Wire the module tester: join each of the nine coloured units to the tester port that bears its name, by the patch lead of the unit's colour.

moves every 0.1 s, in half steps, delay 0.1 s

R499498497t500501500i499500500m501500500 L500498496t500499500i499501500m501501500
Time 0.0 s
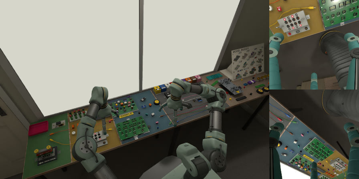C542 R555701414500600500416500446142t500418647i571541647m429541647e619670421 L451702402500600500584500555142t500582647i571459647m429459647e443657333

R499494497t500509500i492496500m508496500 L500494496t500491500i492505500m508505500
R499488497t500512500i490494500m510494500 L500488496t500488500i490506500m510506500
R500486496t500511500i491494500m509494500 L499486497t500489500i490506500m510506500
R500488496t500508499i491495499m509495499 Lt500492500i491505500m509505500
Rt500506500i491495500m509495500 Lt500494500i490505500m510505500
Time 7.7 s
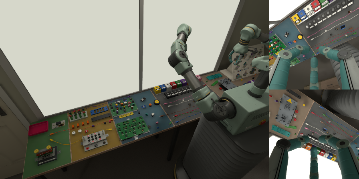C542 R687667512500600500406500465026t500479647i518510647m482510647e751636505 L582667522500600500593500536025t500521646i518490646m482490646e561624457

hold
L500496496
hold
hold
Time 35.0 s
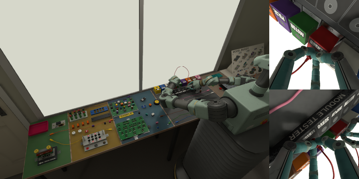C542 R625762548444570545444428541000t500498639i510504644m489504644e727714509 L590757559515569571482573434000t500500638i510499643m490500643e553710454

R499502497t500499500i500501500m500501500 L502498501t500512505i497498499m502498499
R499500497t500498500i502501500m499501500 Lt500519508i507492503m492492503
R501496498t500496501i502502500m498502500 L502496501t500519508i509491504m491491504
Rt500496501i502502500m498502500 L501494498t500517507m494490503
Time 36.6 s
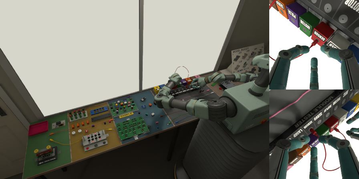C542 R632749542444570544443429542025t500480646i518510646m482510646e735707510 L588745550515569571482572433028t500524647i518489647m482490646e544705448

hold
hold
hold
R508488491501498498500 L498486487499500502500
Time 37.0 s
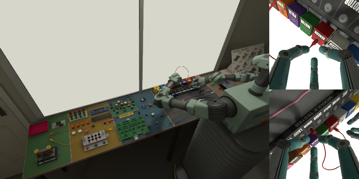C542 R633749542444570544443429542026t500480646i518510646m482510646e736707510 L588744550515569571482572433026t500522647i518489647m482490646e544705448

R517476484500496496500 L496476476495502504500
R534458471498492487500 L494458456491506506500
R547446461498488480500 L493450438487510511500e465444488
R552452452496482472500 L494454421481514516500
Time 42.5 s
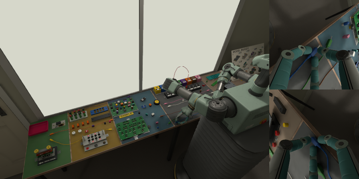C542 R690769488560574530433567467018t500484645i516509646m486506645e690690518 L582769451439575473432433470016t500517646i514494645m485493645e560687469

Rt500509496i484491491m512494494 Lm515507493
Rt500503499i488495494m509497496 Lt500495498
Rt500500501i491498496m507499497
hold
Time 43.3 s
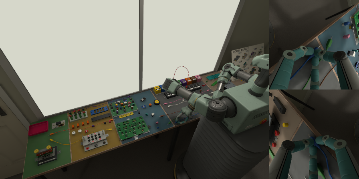C542 R690769488560574530433567467006t500491643i513505645m490503643e690690518 L582769451439575473432433469004t500508642i511497644m489497644e560687469

Lm515504492
R499492497499500502500t500502499 L501492498
R499480497498500503500i488497494m511498494 L501480498502500497500i485503492
R498464496496500507500 L503464499504500493500m515503492e476476490
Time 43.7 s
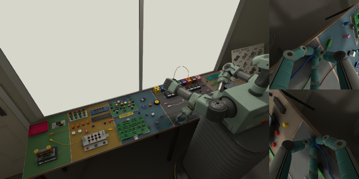C542 R690769488560574530433567467006t500491643i513505645m490503643e690690518 L582769451439575473432433470004t500508642i511497644m489497644e560687469

R498448496495500511500t500502499i487497494m512498494 L504448500506500487500t500497499
R498444496494500513500t500503498 L504444500506500487500i484503492
R498446496494500513500i487496493 L505446499506500487500
R499460495i486496493m513498493 L504460498
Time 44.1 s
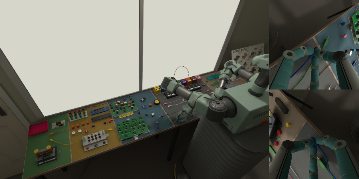C542 R689763487555578528430562465006t500492642i513506645m490503643e693684520 L583763451444579475428438468004t500507642i511497644m489497644e556682467

L503476499
R499490497499500502500m514497493 L501490498501500498500
Ri485495492m514497492
L501498498
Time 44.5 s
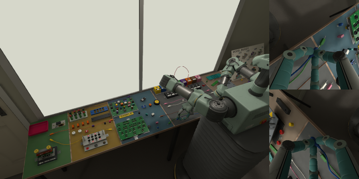C542 R689758487553581527428559464005t500492642i513506645m490503643e695679521 L583758451446581476426441467004t500507643i511497644m489496644e553678466

R501498498m514498492 Lm516503491
Ri485496492
Li483503491
Lt500498499
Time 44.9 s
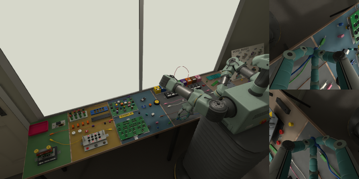C542 R689758487552581527428559464005t500492642i513506645m490503643e695679521 L583758451447581476426442467004t500507643i511497644m489496644e553678466

R503500499m515498492
hold
Lm516503492
R501498498
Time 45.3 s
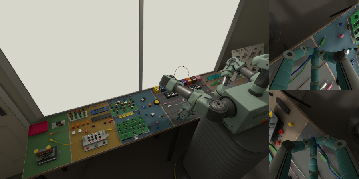C542 R689758487552581527428559464005t500492642i513506645m491503643e695679521 L583758451447581476426442467004t500507643i511497644m489496644e553678466

Ri484496492 Lm516502491
Li483503491
R498494499 L501496498m517503491
R497486505501502503500t499502500m516498492e519492504 L499484502504498498500t500499499
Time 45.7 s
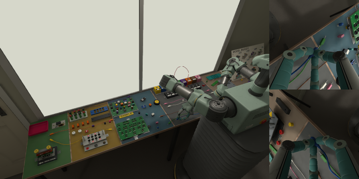C542 R689758487552581527428559464005t500492642i513506645m491503643e695679521 L583758451447581476426442467004t500507642i511496644m489496644e553678466

R491472515500504507500e529476506 L498468508508494495500
R483450532501508514500e555454510 L493442519512490491500
R472430546502512520500t499501499m516498491e568434511 L491422527517486487500i482502490
R459414560502516527500t499501499 L485410545522482483500
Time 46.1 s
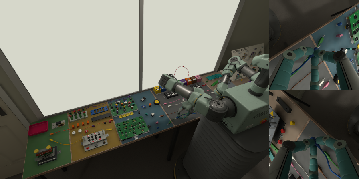C542 R688755489550583526425556465005t500493643i513506645m491504643e699676522 L583754453449583478425444463004t500507642i511496644m489496644e551674465

R446410566501520533500t499501499 L481412559529480480500t500499500
R433424565502522539500 L478430575532478478500e432462426
R424440559503524542500 L475448588533478476500
R418458551502524543500t499501500m517498491 L475464595533478476500
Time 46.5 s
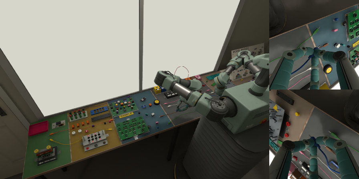C542 R679742500538590522414543474005t500492642i513506645m491504643e711664522 L581741462460591485425459448004t500507642i511496644m489496644e541662455

R414468549502524543500t499501500 L473472598533476476500
R414474546502524543500t499501500e526528499 L473474598533476476500
R415476544502524543500t499501499m517498490 L473476598533476476500m518503490
R414476541502524543500t499501499 L473476598535478477500
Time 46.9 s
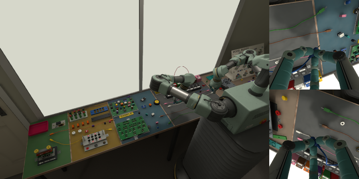C542 R665736508518596519403521487005t500492643i513506645m491504643e718663522 L577736478475597498429480433004t500507643i511496644m489496644e533663445

R413476543504524544500t499501499 L473476598535478477500
R413476543504524544500t499501500 L473476598535478477500t501500500
R415476544504524544500t499500500 L473476598533476476500
R415476544502524543500t499500500 L473478598533476476500i482502490
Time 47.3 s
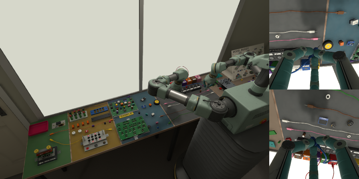C542 R650733516497598519400497501005t500492642i513506645m491504643e719668522 L573733495487598514437503422004t500507643i511496644m489496644e529667440

R415476544502524543500t499500500 L475476599536476475500
R413476543502524543500t499501500 L476478598536476475500
R414476541502524543500t499501500m518499490 L476476598535478477500
R414478541504524544500t499500500 L476476598533478476500
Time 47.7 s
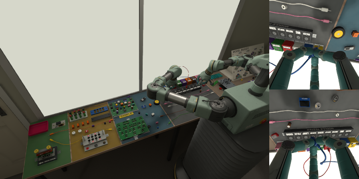C542 R635729523477595522405474514005t500492642i513506645m491503643e718674522 L569729512498595531450526417004t500507643i511496644m489496644e528672437

R414480541504524544500t499500500e477556495 L476478598533478476500
R417492541504524544500t499500500e476568493 L477484596535476477500
R424510540502524543500t499500500m517499490 L478492594535476477500t500501500
R436546536503522542500t499500500i483497491 L484520584535476477500
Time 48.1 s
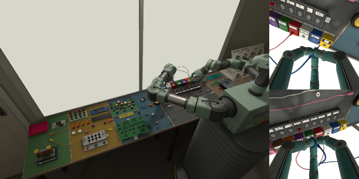C542 R620726531458587528417451526006t500492643i513506645m491504643e715681522 L565726529505587548466547419004t500507643i511496644m489496644e529677438

R450578533502520539500t499500500 L489548573533478476500
R465600528504518533500t499500500 L494576557530480478500
R475606522502516527500t499500500 L498588546528482482500
R481598516502510520500t499500500 L503586534519488488500
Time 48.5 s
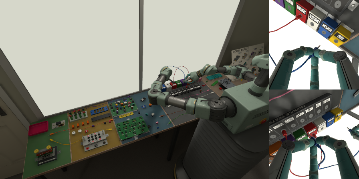C542 R610736537444576534433435535006t500492643i513506645m491504643e713698518 L562732543509576564483565425005t500508642i511496644m489496644e531688439

R483584513t499500500 L506576525511492493500t500500501
R485566510501502505500t499500500 L505560519
R487550506t499500500 L506546513
R492532502t499500500 L505528508
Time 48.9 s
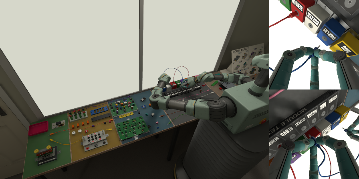C542 R606751540440571537440429537006t500492642i513506645m491504643e712711513 L562745548510570571492571430004t500508643i511496644m489496644e534698440

R497514501t499500500 L503512502502500501500m519503490
Rt499500500 L503502499i481502490
Rt499500500m518499490
Rt499500500 Li482501491m518503490
